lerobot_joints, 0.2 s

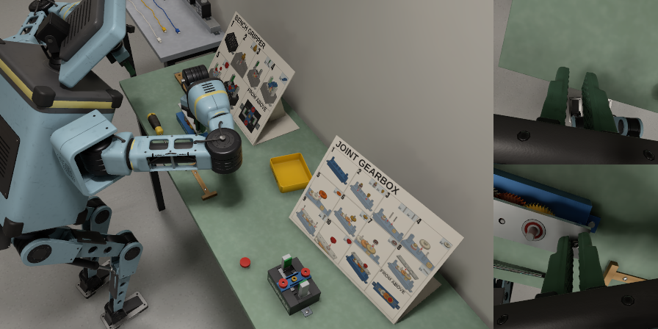R joints 122 48 -87 120 -87 93 55, 445 -198 83, 1 1 -100, 28 -96 -1, 8. L joints 120 54 -78 135 -99 93 71, 427 195 115, 30 -5 -95, -16 -99 0, 15. Torso joints 353. Base. Camera -233 -1180 1184, 45 50 -74, 74 -67 0
{"right_j1.pos": 122.4, "right_j2.pos": 48.4, "right_j3.pos": -86.9, "right_j4.pos": 119.5, "right_j5.pos": -87.2, "right_j6.pos": 92.5, "right_j7.pos": 54.9, "right_grip.pos": 7, "left_j1.pos": 119.9, "left_j2.pos": 53.5, "left_j3.pos": -78.3, "left_j4.pos": 135.4, "left_j5.pos": -99.4, "left_j6.pos": 92.6, "left_j7.pos": 71.5, "left_grip.pos": 14, "t1.pos": 353.4, "forward.pos": 0.0, "left.pos": 0.0, "turn_left.pos": 0.0}

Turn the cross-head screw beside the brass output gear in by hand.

{"right_j1.pos": 122.0, "right_j2.pos": 48.3, "right_j3.pos": -86.5, "right_j4.pos": 119.6, "right_j5.pos": -87.3, "right_j6.pos": 92.8, "right_j7.pos": 82.6, "right_grip.pos": 0, "left_j1.pos": 119.9, "left_j2.pos": 53.5, "left_j3.pos": -78.3, "left_j4.pos": 135.4, "left_j5.pos": -99.4, "left_j6.pos": 92.6, "left_j7.pos": 71.5, "left_grip.pos": 14, "t1.pos": 353.4, "forward.pos": 0.0, "left.pos": 0.1, "turn_left.pos": 0.0}
